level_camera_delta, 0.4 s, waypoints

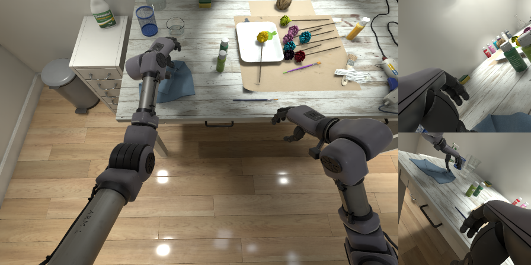R 271 548 224, -11 99 4, -41 -8 91, 48, tips 15 15 124, 23 78 125, 5 78 125, -14 78 122, -35 79 109. L -104 595 580, 20 87 45, -35 49 -80, 53, tips 15 -11 125, 23 -79 126, 5 -78 126, -14 -78 121, -35 -79 109. Base. Camera 1419, 0 93 36, 100 0 0

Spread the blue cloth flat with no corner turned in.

R500500500t500500500i500500500r500500500l500500500 L446463447493504502495t500496500i500499500m500500499r500500500l500501500
